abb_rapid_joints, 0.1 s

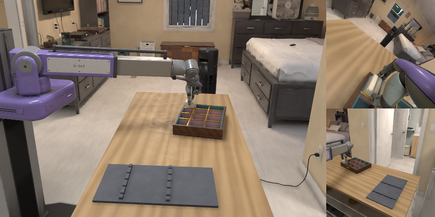R joints -25 85 227 36 -71 -72, 673 419 83, 0 2 -100, 0 100 2, 43, tips 15 15 122, 24 73 123, 7 73 123, -8 28 64, -17 31 56. Torso joints 661. Base. Camera 894 -1112 618, -22 91 -35, 97 24 0
MoveAbsJ [-25.4,85.3,227.3,36.1,-70.6,-72.4], vmax, fine, tool0;
g_MoveTo 42.7;
Set_thumb [14.9,15.1,122.0];
Set_index [23.9,72.7,123.3];
Set_middle [6.6,73.0,123.0];
Set_ring [-7.7,28.5,64.2];
Set_little [-17.0,30.7,56.0];
Set_torso [661.2];
Set_base [0.0,0.0,0.0];

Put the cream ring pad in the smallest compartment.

MoveAbsJ [-25.5,85.1,227.6,36.1,-70.4,-72.5], vmax, fine, tool0;
g_MoveTo 27.8;
Set_thumb [15.8,28.4,119.4];
Set_index [23.1,64.2,122.3];
Set_middle [6.3,65.7,121.2];
Set_ring [-7.9,28.6,63.9];
Set_little [-16.4,30.8,57.3];
Set_base [0.0,0.1,0.0];
